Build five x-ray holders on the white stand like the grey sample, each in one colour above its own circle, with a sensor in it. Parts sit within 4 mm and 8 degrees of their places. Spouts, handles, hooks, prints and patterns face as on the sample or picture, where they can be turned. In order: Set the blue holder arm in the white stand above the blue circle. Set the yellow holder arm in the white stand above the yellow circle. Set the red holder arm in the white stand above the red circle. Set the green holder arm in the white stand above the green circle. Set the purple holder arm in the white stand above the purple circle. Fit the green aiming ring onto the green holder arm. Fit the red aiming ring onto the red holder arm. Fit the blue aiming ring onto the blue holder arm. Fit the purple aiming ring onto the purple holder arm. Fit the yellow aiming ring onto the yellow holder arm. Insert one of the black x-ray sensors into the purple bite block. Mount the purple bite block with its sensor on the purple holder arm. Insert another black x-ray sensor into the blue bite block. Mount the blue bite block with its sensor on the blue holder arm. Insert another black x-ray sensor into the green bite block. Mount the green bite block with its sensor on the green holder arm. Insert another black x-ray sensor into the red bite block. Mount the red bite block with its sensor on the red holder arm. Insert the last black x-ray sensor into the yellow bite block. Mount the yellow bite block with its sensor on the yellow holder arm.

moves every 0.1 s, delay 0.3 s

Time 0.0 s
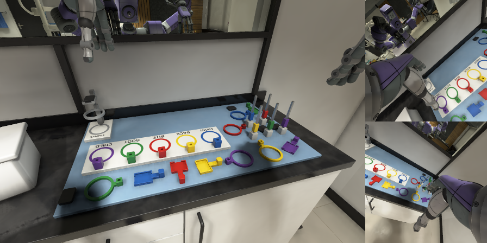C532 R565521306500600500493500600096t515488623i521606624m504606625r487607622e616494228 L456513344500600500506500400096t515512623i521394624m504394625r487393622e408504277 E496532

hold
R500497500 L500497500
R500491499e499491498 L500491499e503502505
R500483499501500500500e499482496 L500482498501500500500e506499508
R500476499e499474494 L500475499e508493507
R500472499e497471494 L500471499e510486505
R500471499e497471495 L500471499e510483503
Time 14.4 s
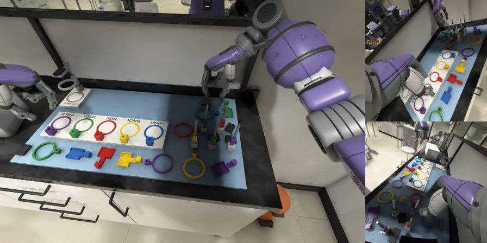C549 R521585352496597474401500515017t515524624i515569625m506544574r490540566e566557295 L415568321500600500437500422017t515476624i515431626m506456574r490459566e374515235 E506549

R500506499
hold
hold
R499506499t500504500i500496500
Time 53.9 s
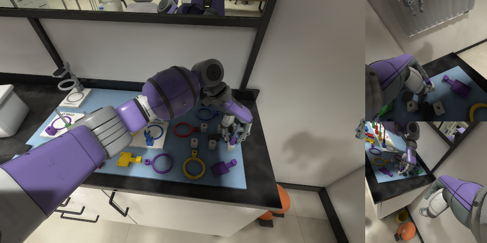C549 R599571301500600500455500589017t515524624i515569625m507543574r490540566e621508209 L539607328497597474401501512009t515471624i515436626m506456574r490459566e458567303 E506549

Lt500496500i501507500
Lt500496499i501506498r500500499
Lt501491497i502510496m500500497r500500497
Lt501487495i502514494
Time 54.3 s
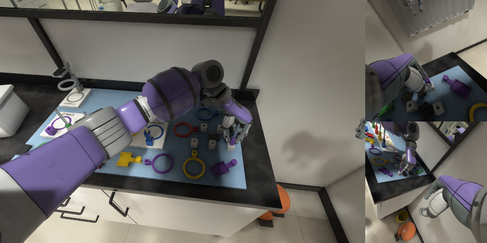C549 R599571301500600500455500589017t515524624i515569625m507543574r490540566e621508209 L539607328498597474401501512003t515468625i516442627m506456574r490459566e458567303 E506549

L500499500i502513495m500500497r500500497
L500492500t501486496i502515495m500500497r500500497
L499484500m500500497
L497475500500499500500m500500497r500500497
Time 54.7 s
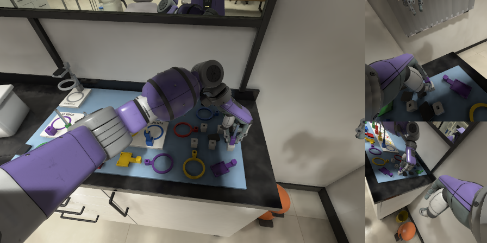C549 R599571301499600500455500589017t515524624i515569625m507543574r490540566e621508209 L539607328497597474401501512002t515467624i516443626m506456571r490459563e458567303 E506549

L491470498500497500500
L472468494500492500500t502486496m500500497r500499497e463496503
L452469491500487500500e441500498
L440473490499483500500
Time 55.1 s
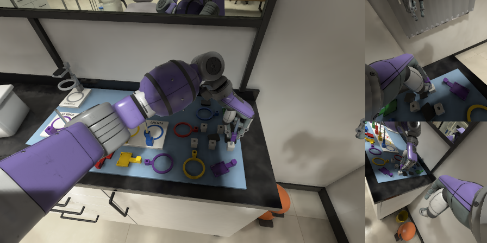C549 R599571301499600500455500589017t515524624i515569625m507543574r490540566e620508209 L537598327498597474401501510002t515467624i516443626m506456568r490459560e455565304 E506549

L435475490499482500500m500500497r500499498
L434478492499482500500
L433480494499481500500
L432482496499481501500m500499499r500499499
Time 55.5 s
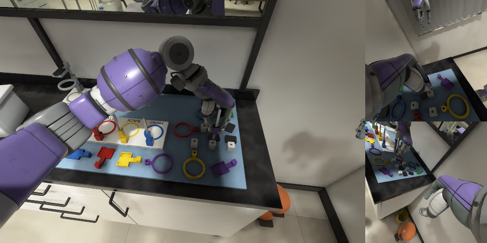C549 R599571301499600500455499589017t515524624i515569625m507543574r490540566e621507209 L516586324504597475401501489002t515467624i516443626m507456565r490458557e430565301 E506549

L431484497499481501500
L431486499499481500500
L431488501499480500500
L430490503499480500500
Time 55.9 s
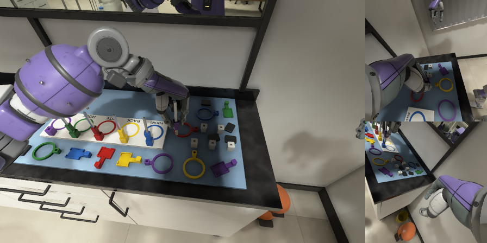C549 R599571301499600500455499589017t515524624i515569625m507543574r490540566e621508209 L488578322510597477407501463003t515467624i516443626m507455563r490457556e404561288 E506549

L430492504499480500500e456461448
L432494506499481500500e463453449
L430495508499480501500
L431497510499480501500
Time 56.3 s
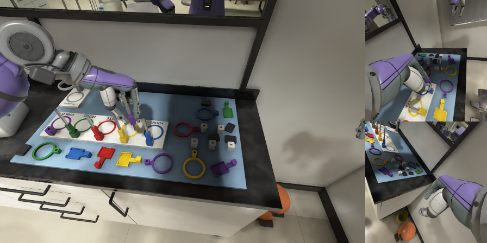C549 R599571301499600500455499589017t515524624i515569625m507543574r490540566e621508209 L460574323517596480421501438003t515467624i516443626m507455563r490457555e383549268 E506549

L432499511500480501500
L431503514500480501500
L433506515500480501500
L433510517500480500500
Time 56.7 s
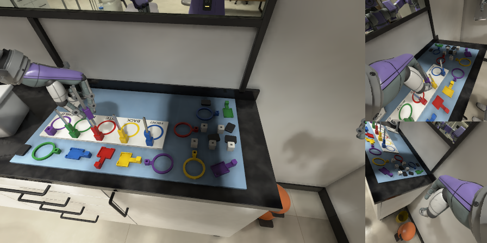C549 R599571301499600500455499589017t515524624i515569625m507543574r490540566e620507209 L432573327522596484442500418003t515467624i516443626m507455563r490457555e374525249 E506549

L434515518500481500500
L438522519500482500500
L443529519500483501500
L455537516500486501500
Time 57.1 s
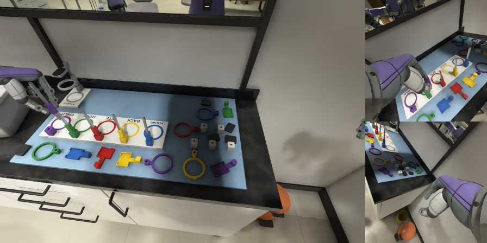C549 R599571301499600500455499589017t515524624i515569625m507543574r490540566e620507209 L405576334526596491467500406003t515467624i516443626m507455563r490457555e374516244 E506549

L470539513500490501500
L484532507
L495520503500498501500
L500509501
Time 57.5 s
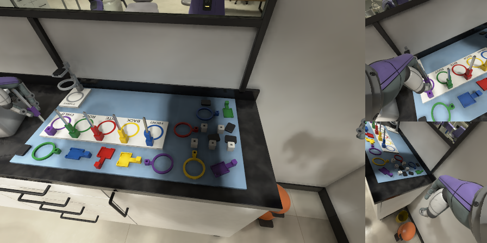C549 R599571301499600500455500589017t515524624i515569625m507543574r490540566e620507208 L385590340527596496487500401003t515467624i516443626m507455563r490457555e374524248 E506549

hold
Lt503486496i502514495
hold
hold
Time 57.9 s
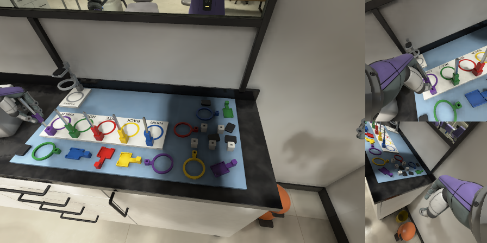C549 R599571301500600500455500589017t515524624i515569625m507543574r490540566e620507209 L384595341526596497489500401003t515467624i516443626m507455563r490457555e374528249 E506549

L501501500
L502502499
L501503499
L500504500500500499500
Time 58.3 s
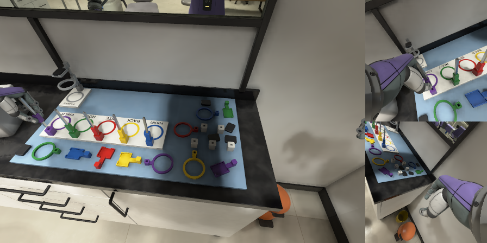C549 R599571301500600500455500589017t515524624i515569625m507543574r490540566e620507209 L384595341526596497489500401003t516467625i516443626m507455563r490457555e374528249 E506549

L500506500
L500506500
L500505500
L500505500
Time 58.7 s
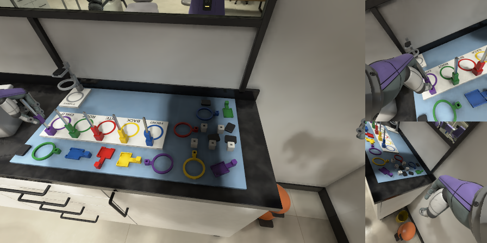C549 R599571301500600500455500589017t515524624i515569625m507543574r490540566e620507209 L384597341527596497488500401003t516467625i516443626m507455563r490457555e374528249 E506549

L500506500
L500506500
L500505500
L500505500
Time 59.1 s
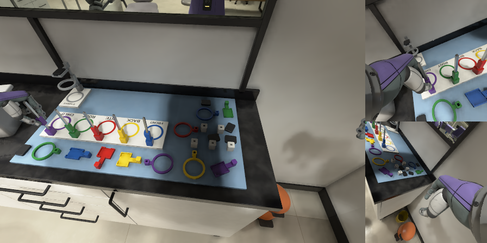C549 R599571301500600500455500589017t515524624i515569625m507543574r490540566e620507209 L384599341527596497488500401003t516467625i516443626m507455563r490457555e374530250 E506549

L501505500
L501506500
L500505500
L500505500
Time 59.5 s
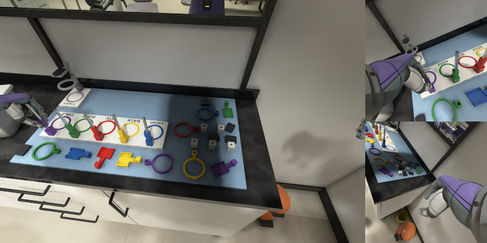C549 R599571301500600500455500589017t515524624i515569625m507543574r490540566e620507209 L384601341527596497488500401003t516467625i516443626m507455563r490457555e374531250 E506549

L500503500
hold
hold
hold
